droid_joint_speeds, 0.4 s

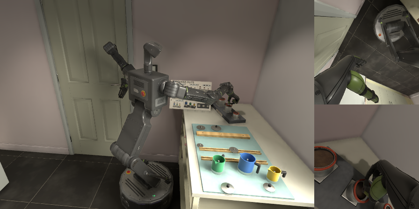R joints 69 30 -51 45 35 -66 40, 702 -381 90, 0 1 -100, 87 -49 0, 0, tips 18 38 107, 19 52 108, 6 45 65, -10 41 58, -21 42 52. L joints 16 133 -61 138 116 -70 31, 26 380 161, -88 -37 -29, -21 -25 94, 96, tips 15 12 123, 21 -106 124, 4 -106 125, -13 -107 122, -28 -104 102. Torso joints 457. Base. Camera -851 -983 785, 64 64 -42, 72 -70 2

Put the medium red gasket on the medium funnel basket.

[-0.02, -0.02, 0.00, -0.04, -0.01, 0.04, 0.00, 1.00, 0.000, 0.000, 0.000, 0.000, 0.000, 0.000, 0.000, 0.000, 0.000, 0.000, 0.000, 0.000, 0.000, 0.000, 0.000, 0.00, 0.00, 0.00, 0.00, 0.00, 0.00, 0.00, 0.00, 0.000, 0.000, 0.000, 0.000, 0.000, 0.000, 0.000, 0.000, 0.000, 0.000, 0.000, 0.000, 0.000, 0.000, 0.000, 0.000, 0.000, 0.000, 0.000]
